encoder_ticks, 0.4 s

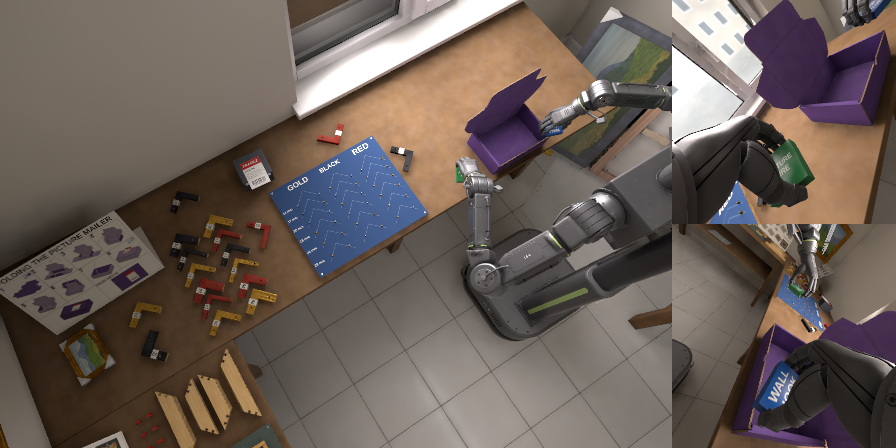R joints 43 54 -61 118 74 -57 -21, 413 -116 911, 0 0 -100, 27 96 0, 60, tips 14 3 105, 18 75 106, 3 75 105, -11 75 102, -22 70 93. L joints -7 59 -10 125 50 -49 5, 432 251 909, 14 -7 -99, -85 50 -16, 50, tips 13 -6 104, 18 -68 105, 3 -69 105, -11 -69 102, -23 -64 91. Torso joints 768. Base. Camera 51 1001 2444, 28 -16 -95, -51 -86 -1
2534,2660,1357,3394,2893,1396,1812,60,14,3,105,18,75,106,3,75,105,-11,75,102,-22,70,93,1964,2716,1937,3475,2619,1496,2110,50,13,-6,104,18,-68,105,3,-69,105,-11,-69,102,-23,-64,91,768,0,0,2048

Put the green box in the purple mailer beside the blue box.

2598,2458,1323,3070,3017,1338,1478,45,12,23,104,17,66,106,3,69,105,-10,73,102,-23,72,92,2152,2702,1778,3383,2820,1450,1826,35,13,-26,102,17,-58,104,3,-62,104,-11,-66,102,-23,-64,91,768,0,0,2048
